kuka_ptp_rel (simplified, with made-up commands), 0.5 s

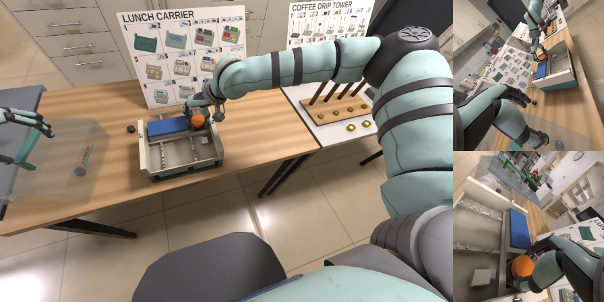R joints 97 57 -90 106 85 -44 41, 536 -59 99, 0 0 -100, 63 78 0, 37, tips 12 15 104, 18 64 105, 3 64 105. L joints 135 106 -123 124 126 -49 -1, 449 282 213, 0 0 -100, -67 74 0, 61, tips 13 -3 104, 18 -76 105, 3 -76 106. Torso joints 172. Base. Camera 178 -22 512, 47 -19 -86, -28 -96 6

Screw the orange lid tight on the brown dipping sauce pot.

R: PTP_REL {A1 4.37, A2 -9.76, A3 -2.09, A4 3.54, A5 -5.49, A6 -40.30, A7 77.68}
R: GRIP(21.7)
L: PTP_REL {A1 -0.02, A2 -0.15, A3 0.01, A4 -0.12, A5 0.07, A6 0.03, A7 -0.03}
L: GRIP(60.5)
